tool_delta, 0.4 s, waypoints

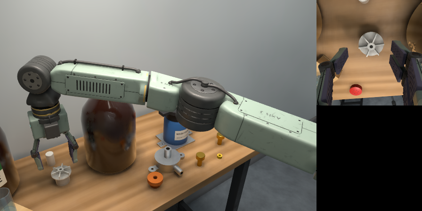R -260 497 553, 0 100 -1, 87 0 48, 73. Base. Camera 584, 1 51 86, 100 -3 0

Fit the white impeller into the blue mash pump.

R500505537499501500500 B500500500
